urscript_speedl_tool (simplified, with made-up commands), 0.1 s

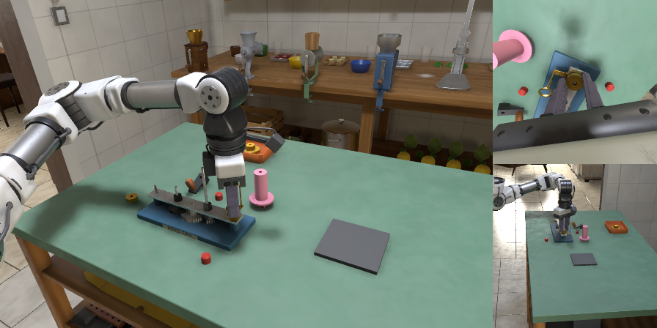R -49 389 559, 0 100 1, 11 1 -99, 26. Base. Camera 458, -3 47 88, 100 6 0

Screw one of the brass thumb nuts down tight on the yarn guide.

speedl(in_tool([0.000, 0.000, 0.000, 0.00, 0.00, 0.00]), a=5)
rq_move(255)
set_base([0.000, 0.000, 0.00])
